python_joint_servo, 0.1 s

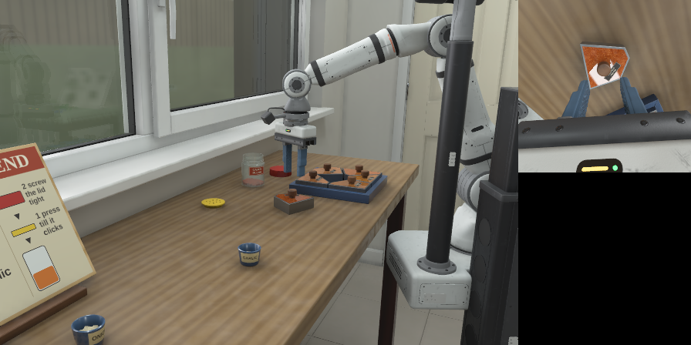R joints -88 15 100 0 66 -41, 75 491 106, 0 0 -100, 77 64 0, 42. Torso joints 358. Base. Camera -1159 552 415, 97 2 -25, 3 -100 1
arm.servo_j([-1.541, 0.256, 1.737, -0.003, 1.148, -0.718])
arm.gripper.move(0.042)
torso.move(0.358)
base.move(0.000, 0.000, 0.000)

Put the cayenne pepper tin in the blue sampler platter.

arm.servo_j([-1.550, 0.263, 1.736, 0.000, 1.140, -0.710])
